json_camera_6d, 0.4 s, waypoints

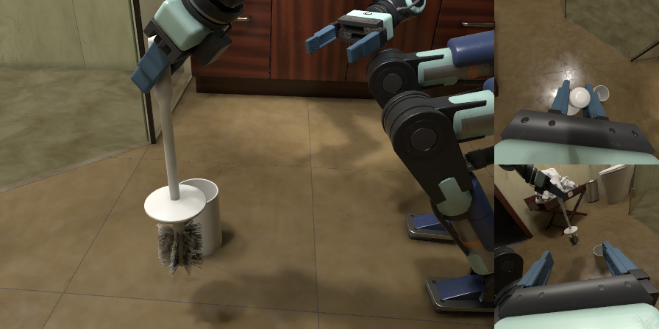R 160 -217 839, -75 53 -40, -61 -33 72, 94. L -121 -115 572, -60 47 65, 45 -47 76, 27. Camera 652, 0 -85 -52
{"right": {"position": [0.160, -0.217, 0.839], "rotation": [-0.245, -0.782, -0.573, -0.612, -0.334, 0.717], "gripper": 0.094}, "left": {"position": [-0.121, -0.115, 0.572], "rotation": [-0.663, -0.746, -0.069, 0.449, -0.469, 0.761], "gripper": 0.027}}

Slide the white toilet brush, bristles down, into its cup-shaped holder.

{"right": {"position": [0.160, -0.217, 0.839], "rotation": [-0.244, -0.782, -0.573, -0.612, -0.334, 0.717], "gripper": 0.094}, "left": {"position": [-0.117, -0.242, 0.691], "rotation": [-0.571, -0.820, 0.048, 0.637, -0.405, 0.656], "gripper": 0.000}}
